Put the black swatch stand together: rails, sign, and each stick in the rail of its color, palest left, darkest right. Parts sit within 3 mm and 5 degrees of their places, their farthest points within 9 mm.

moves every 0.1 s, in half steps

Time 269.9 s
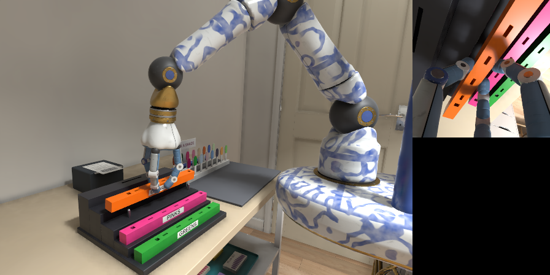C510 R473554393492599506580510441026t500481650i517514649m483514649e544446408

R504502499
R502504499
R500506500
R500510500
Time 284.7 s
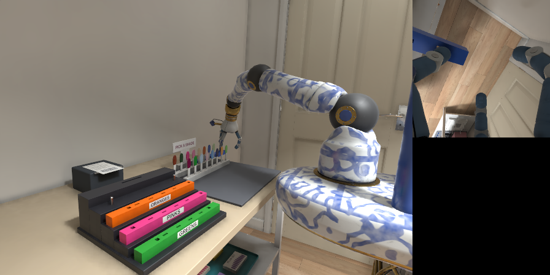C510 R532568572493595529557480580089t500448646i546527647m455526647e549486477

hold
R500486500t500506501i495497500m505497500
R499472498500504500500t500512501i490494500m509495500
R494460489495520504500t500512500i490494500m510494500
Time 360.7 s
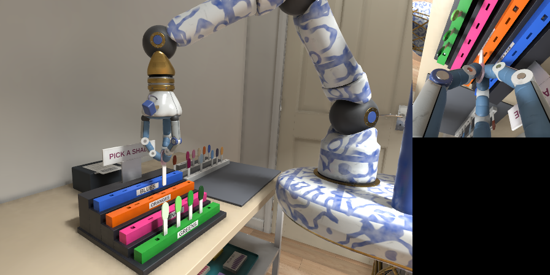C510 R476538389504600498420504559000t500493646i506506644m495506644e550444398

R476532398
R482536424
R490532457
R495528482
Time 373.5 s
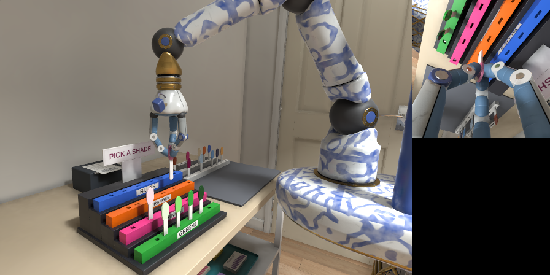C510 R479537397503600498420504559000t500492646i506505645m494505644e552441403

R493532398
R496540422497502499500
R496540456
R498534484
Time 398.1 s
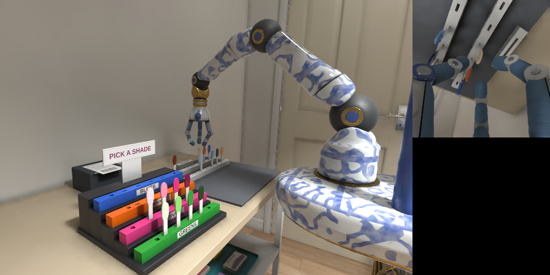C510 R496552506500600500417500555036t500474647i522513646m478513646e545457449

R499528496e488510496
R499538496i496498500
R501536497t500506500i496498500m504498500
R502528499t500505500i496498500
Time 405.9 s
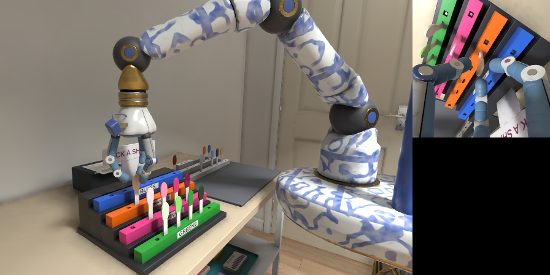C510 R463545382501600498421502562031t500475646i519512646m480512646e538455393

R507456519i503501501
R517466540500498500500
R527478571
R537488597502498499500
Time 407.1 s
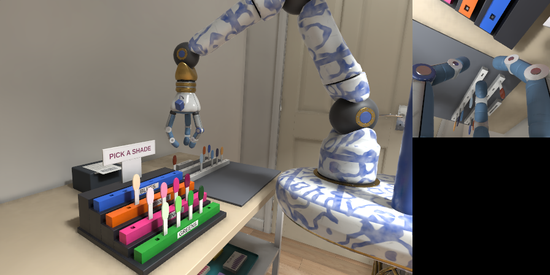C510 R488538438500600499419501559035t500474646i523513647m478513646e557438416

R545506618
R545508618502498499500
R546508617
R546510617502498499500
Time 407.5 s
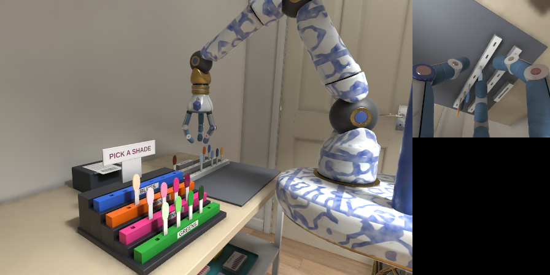C510 R498540462500600499418501558035t500474646i523513647m478513646e559438424

R546510615
R544510616503498501500e491514540
R545512618
R546514617502498499500
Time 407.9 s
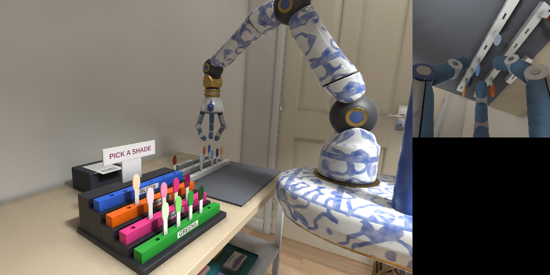C510 R509542486500600499418500557035t500474646i523513647m478513646e558441434

R545518613502498499500
R542522610
R535526592
R525530567
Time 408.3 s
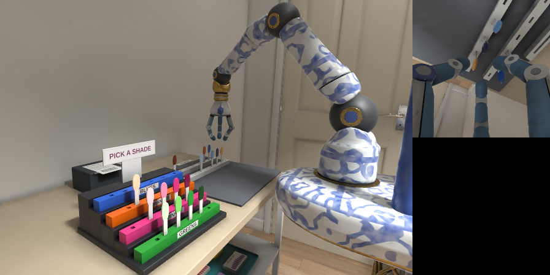C510 R518547509500600499417501556035t500474646i523513647m478513646e556447447

R515530535503498501500
R507530512
R501520502
hold
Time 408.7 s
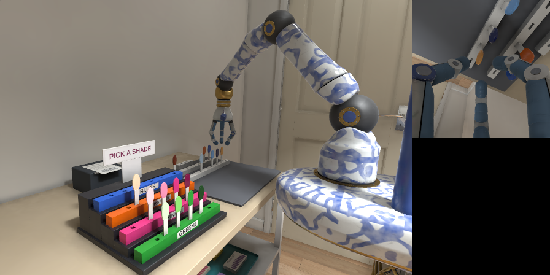C510 R521552513500600500416500555035t500474646i523513647m478513646e555450451

hold
hold
R499512498i499499500m501500500
R499526496t500504500i495497500m504498500
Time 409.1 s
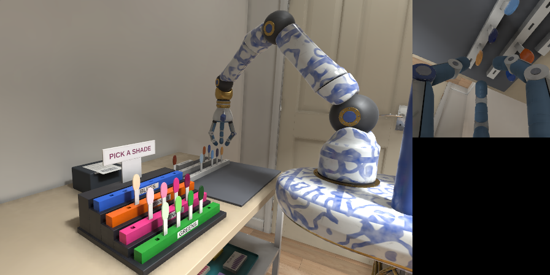C510 R521553513500600501417500555035t500474646i522513647m478513646e555450451

R499534496
R499532498t500504500i495498500m504497500
R502524499t500504500i495497500m504497500
R502516499t500504500i495497500m504497500
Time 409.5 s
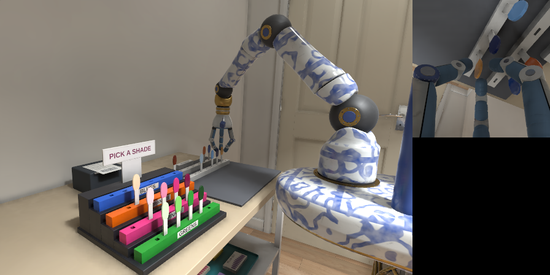C510 R520560513500600500417500555024t500479646i517510647m483510647e553452452

Rt500504500i495497500m504498500
Rt500504500i495497500m504498500
Rt500504500i495497500m504498500
Rt500504500i495497499m504497500
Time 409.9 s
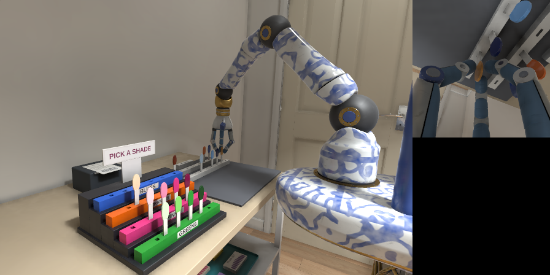C510 R521561513500600500417500555013t500484646i511506647m487508647e553453453

Rt500504500i495497499m505497500
Rt500504500i495497500m505497500
Rt500504500i496498500m505497500
R500498500t500499500i500500499m505497500
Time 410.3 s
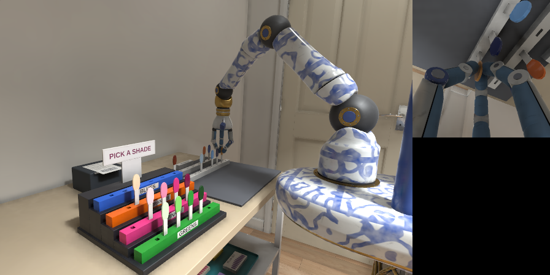C510 R520561513500600500417500555004t500488647i507504647m492505647e553453453

R500486500t500504498i495497497m505497497
R500468500t500511494i486491491m513492491
R500442500t500518490i478487484m521488483
R499422498t500519489i476486482m523487482
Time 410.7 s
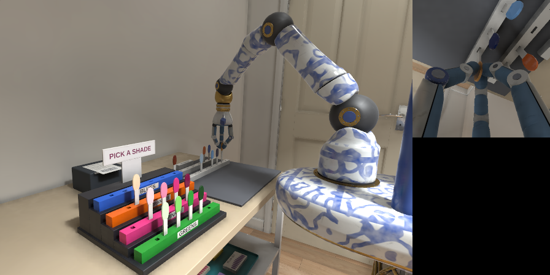C510 R520554513500600501416500555000t500489646i505503646m494503646e555450451

R496412489i477487482
R489410472
R478424442497502499500
R467440414
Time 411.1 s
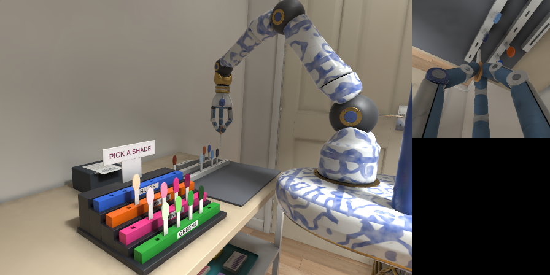C510 R518536507500600500417499556000t500490646i505503646m494503646e559443443

R460460393
R457472381499502498500
R456484378497502497500
R454490378
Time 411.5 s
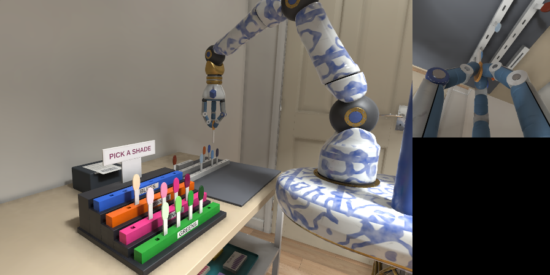C510 R508530483501600500418501557000t500490646i505503646m494503646e563437431

R454496378497502499500
R453500377
R454502378497502499500e491498459
R454504378
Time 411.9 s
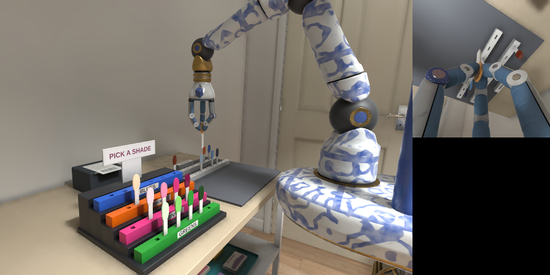C510 R497529458502600499418502558000t500490646i505503646m494503646e562436422

R453504377497502499500
R456506378
R456508378497502499500
R454510378
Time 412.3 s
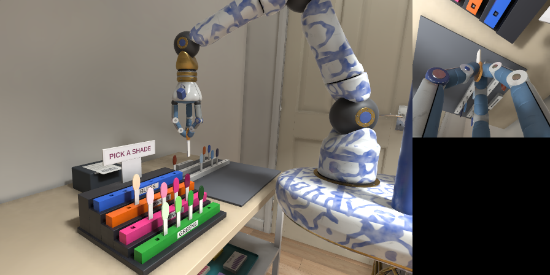C510 R486531432503600499419503559000t500490646i505503646m494503646e558437414

R455510380497500499500
R455514380497500499500
R455516380497502499500
R458520383
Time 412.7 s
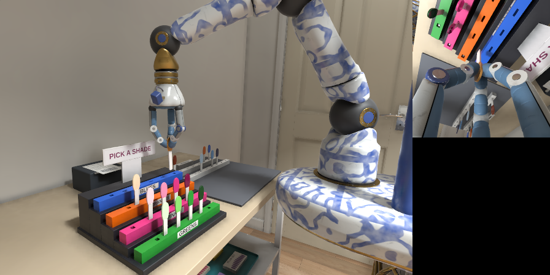C510 R476534407504600498420505559000t500490646i505503646m494503646e550443406

R464526400498502501500
R471530423
R484530457
R494526483
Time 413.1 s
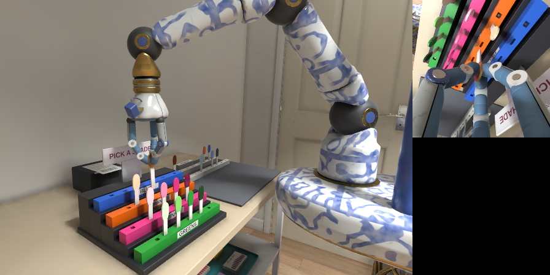C510 R469540390504600498420505560000t500490646i505503646m494503646e543449400

R499516498
hold
hold
hold
hold
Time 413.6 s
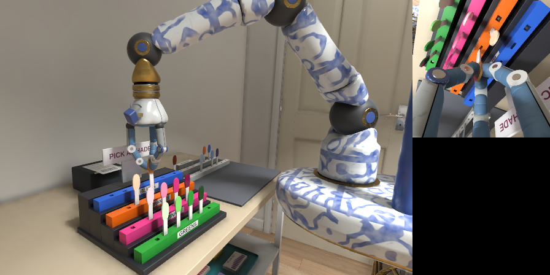C510 R469542390504600497420505560000t500490646i505503646m494503646e542450400

hold
R497502499
R495506498
R496510500
R498512501
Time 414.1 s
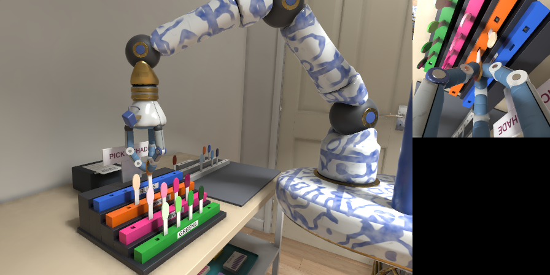C510 R468543390504600497420505560000t500490646i505503646m494503646e541450399

R500512500
R500512500
R500512500
R503510501
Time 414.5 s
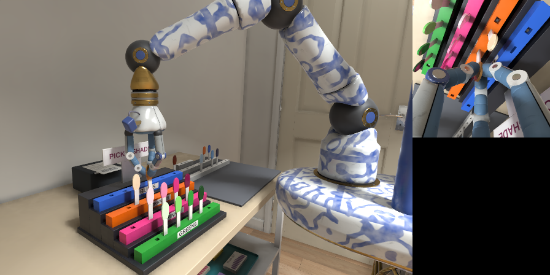C510 R468546390504600497420505560000t500490646i505503646m494503646e540451399

R504510499501500504500
R506508498504500509500
R506508498
R502510499
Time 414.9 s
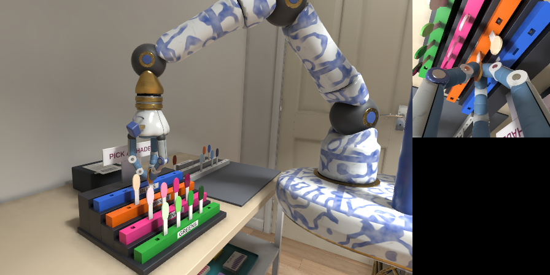C510 R469548390500600499420500560000t500490646i505503646m494503646e542450398

R498508501
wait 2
Rt500511494i486492490m514492490
R500498500t500502499i497498499m503499499
Rt500499500i501500500m499500500
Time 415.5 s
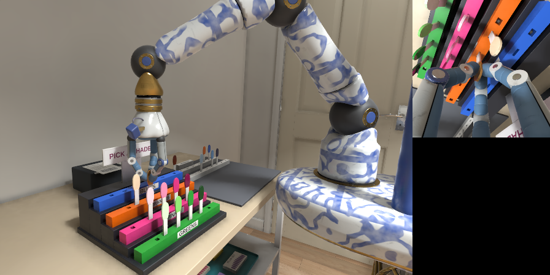C510 R469549390500600499420500560001t500488646i505504646m493504647e542450398

Rt500499500i501501500m499501500
Rt500499499i502501499m499501499
R501498502t500498499m498501499
R501488502t500492500i509504500m492504500
R501474502t500486500i513507500m488507500
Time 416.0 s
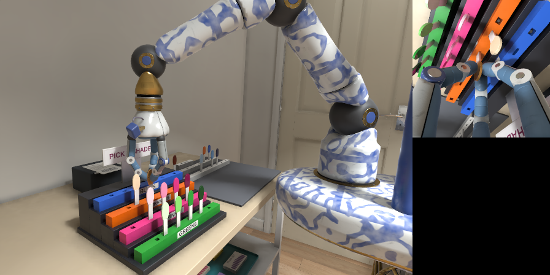C510 R469548390500600499420501560008t500485646i508505646m490506646e542450399

R501454502t500488501i514508501m487507501
R502438506t500494501
R507438525
R511446551t500501500
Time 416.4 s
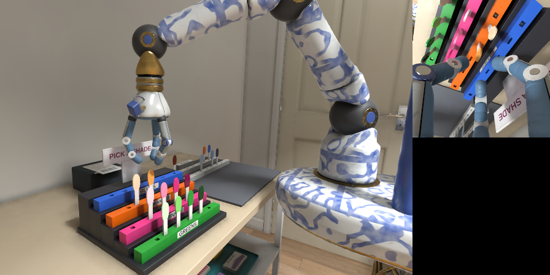C510 R469536392500600499420500560035t500473647i522513647m478512647e546446400

R519462583500498500500
R523474605
R525486617e524480536
R526494620502498499500
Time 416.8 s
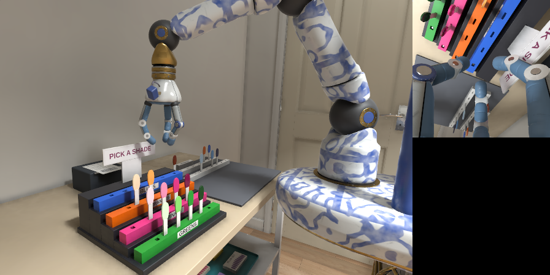C510 R474530412499600498420500559036t500474647i522513647m477513647e552441408

R527500622
R527504622
R527506622
R527510622502498499500
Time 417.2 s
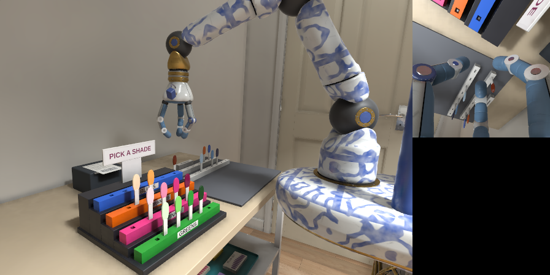C510 R481531437499600499419500559036t500474647i522513647m477513647e555439416

R526510620
R526512620502498499500
R526512620
R526514620502498499500
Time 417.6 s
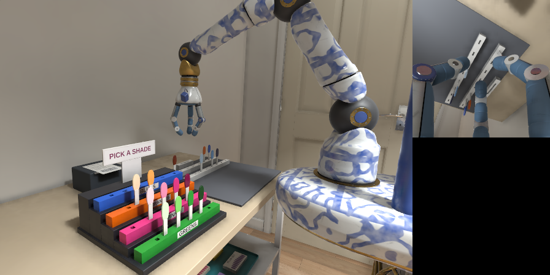C510 R488533463500600499418500557036t500474647i522513647m477513647e554441425

R526518620
R526518620
R526520620503498501500
R526524619
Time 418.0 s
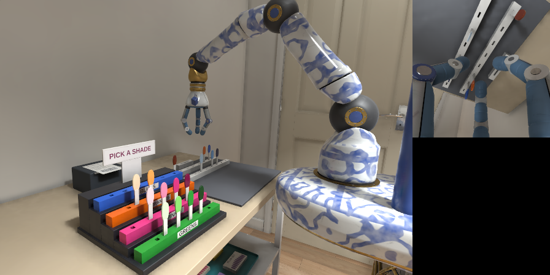C510 R495537488500600499417501556036t500474647i522513647m477513647e551446437

R524530615
R524536609
R519542585502498499500
R514546559
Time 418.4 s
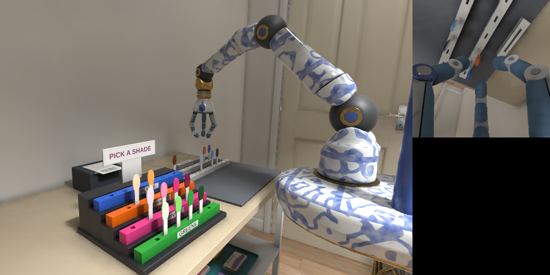C510 R500545510500600499417501555036t500474647i522513647m477513647e548455450

R507542529
R502532510
R500518500
R499506498
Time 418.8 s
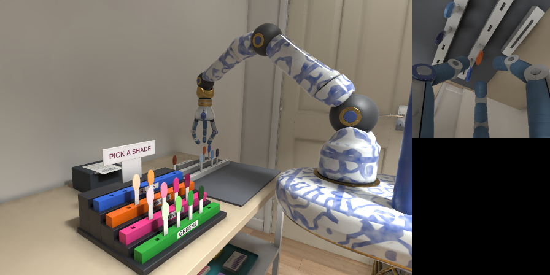C510 R501552514501600500417501555036t500474647i522513647m477513647e547458454

hold
hold
hold
R499512498t500503500i497498500m503499500
R499526498t500505500i496497500m505497500e491508499
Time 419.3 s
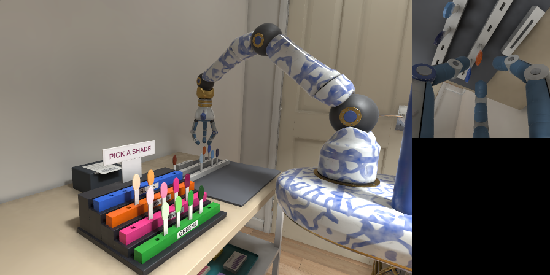C510 R501553514500600500417500555035t500475647i522513647m478512647e547459454

R499536498t500505500i496497500e489512500
R502534499t500505500i495497500m505497500e491512504
R502526499t500505500i495498500m505497500e495510504
R500516500t500505500i495498500m505497500e497506503
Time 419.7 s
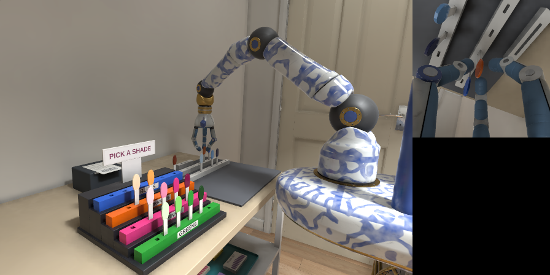C510 R501560513501600500417500555022t500481647i517509647m483509647e545461454

Rt500505500i495497500m506497500e498502501
Rt500505500i495497500m506497500
Rt500505500i495497500m506497500
R500500500t500505500i495497500m506497499
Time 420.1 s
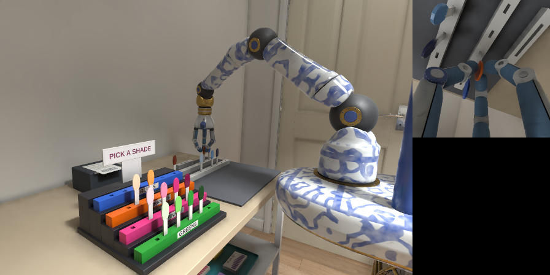C510 R501561513500600500417500555009t500488647i511507647m490506647e545461455

Rt500505500i495497500m506497499
Rt500501499i498499499m502499499
Rt500508496i490494494m509493494
R500498500t500515491i483489487m517488487
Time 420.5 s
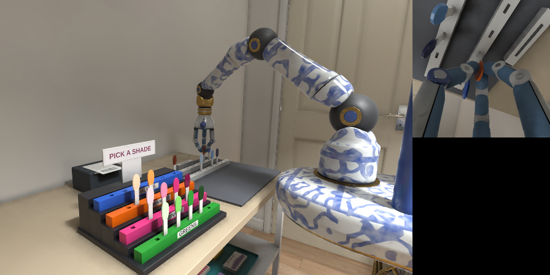C510 R501561513500600500417500555003t500489647i508505647m494505647e545461455

R500486500t500519488i478486482m522485482
R499470498i480487484m521486483
R498454488t500519489i479487484
R496446474
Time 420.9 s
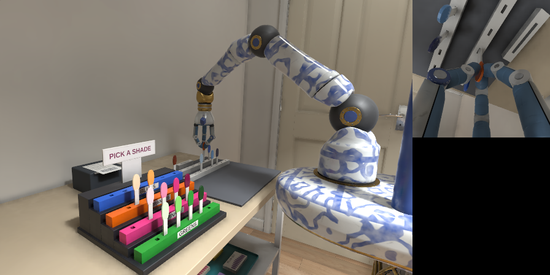C510 R501555513500600500417500555000t500491646i506504645m495504646e546459453

R490446440t500518489
R482450406
R478458384497502499500
R477466378
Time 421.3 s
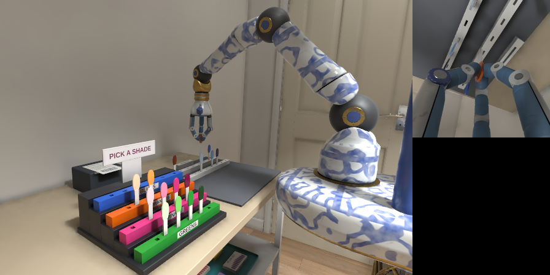C510 R497545495500600500417500556000t500491646i505504645m495504646e549449441

R476472374497502497500
R475474373
R475478373499502498500
R477480372497504499500
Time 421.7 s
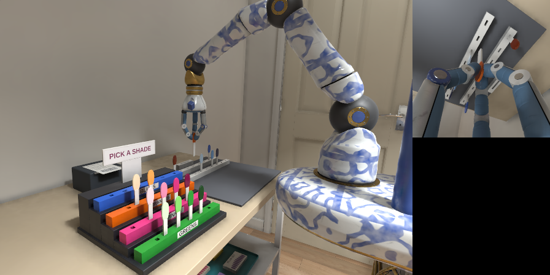C510 R491539469501600500418501557000t500491646i505504645m495504646e552442428

R477482372m520485484
R475484373497502497500
R475484373
R475486373
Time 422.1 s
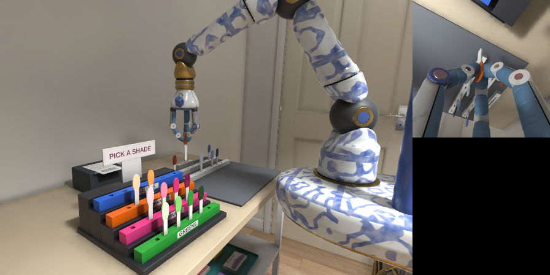C510 R485536442502600499419503558000t500491646i505504645m495504646e554440418

R477488372497502499500
R477492372e490506452
R475498373497502499500
R477504376497502499500
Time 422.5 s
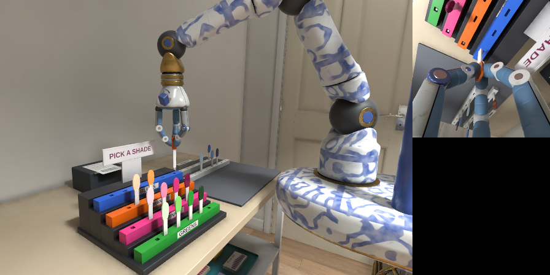C510 R479534415503600498420504559000t500491646i505504645m495504646e552441408

R481516398
R486528424
R493534458
R496532484
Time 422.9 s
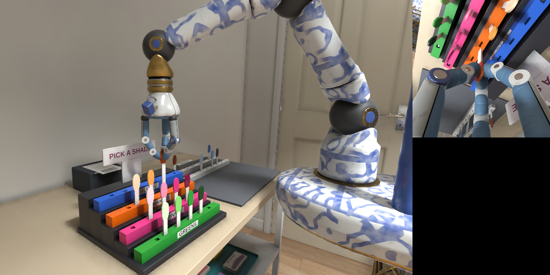C510 R475539398504600498420504560000t500491646i505504645m495504646e548444402

R499518498
Rt501519489m519485485
R501500502499500498500
hold
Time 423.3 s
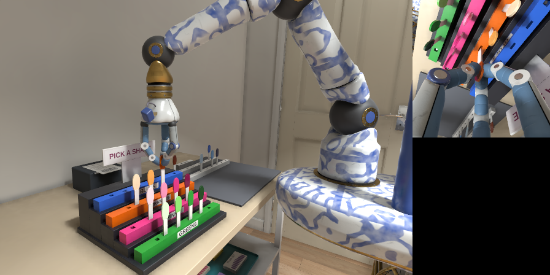C510 R475542398504600497420505560000t500491646i505504645m494504646e547445402

hold
hold
R503504501
R501508502
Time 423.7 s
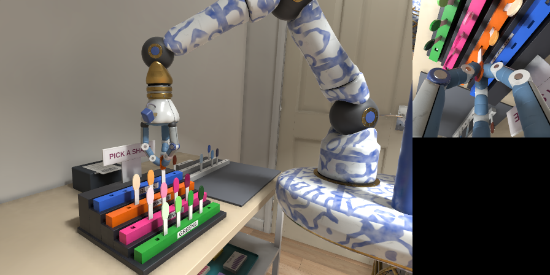C510 R475542398504600497420505560000t500491646i505504645m494504646e546445402

R501510502
R500512500
R500512500
R500510500
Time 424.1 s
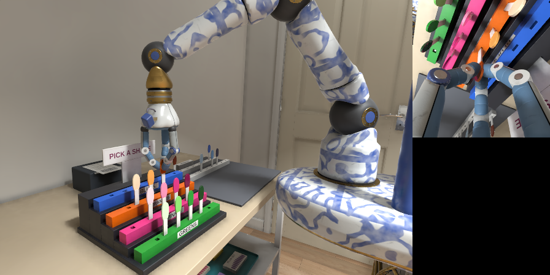C510 R475545398504600497420505560000t500491646i505504645m494504646e545446402

R500510500
R502512499501500502500
R503512497503498503500
R502510495506494504500t501519488m518484485
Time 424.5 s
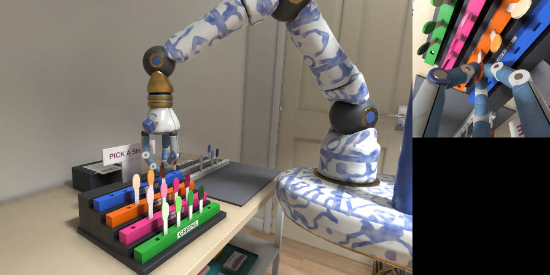C510 R475547398503600499419503559000t500491646i505504645m494504646e545446401

R500508496
R502510499503498501500
hold
R500502500
